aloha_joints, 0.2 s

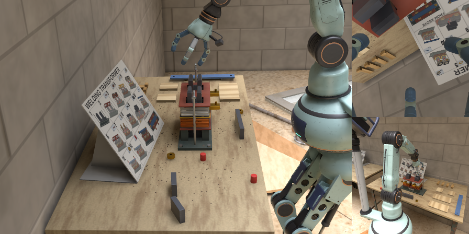R joints 6 0 117 1 27 -22, 493 -49 276, 50 -5 -87, 84 29 46, 107, tips 0 -67 147, 50 28 147, -52 30 147. Torso joints 289. Base. Camera 688 1558 802, -8 -90 -43, -99 11 -4
[0.099, -0.002, 2.034, 0.019, 0.466, -0.388, 0.75, 0.000, -0.067, 0.147, 0.050, 0.028, 0.147, -0.052, 0.030, 0.147, 0.289, 0.000, 0.000, 0.000]

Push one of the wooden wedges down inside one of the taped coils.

[0.164, 0.037, 2.064, 0.012, 0.257, -0.141, 0.63, 0.000, -0.059, 0.147, 0.040, 0.024, 0.147, -0.042, 0.024, 0.147, 0.289, 0.000, 0.000, 0.000]
